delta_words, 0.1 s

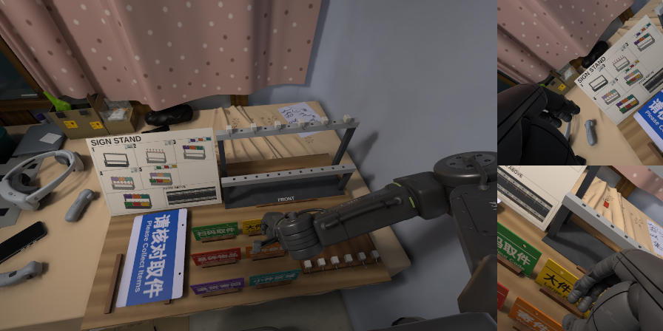R 51 593 245, -13 98 -12, -13 11 99, 11, tips 13 30 102, 19 53 104, 5 53 104, -8 34 54, -18 33 48. L -411 239 81, 0 100 0, 14 0 -99, 81, tips 13 10 103, 18 -89 104, 3 -90 105, -11 -90 102, -24 -88 86. Base. Head -8 50. Camera 821, 0 77 64, 100 0 0

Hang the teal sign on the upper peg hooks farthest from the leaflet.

R right 19 down 30 near 47 tipnear 2 tipleft 3 open 9t499493502i501503501m500503501r500500502l500500501 L right 0
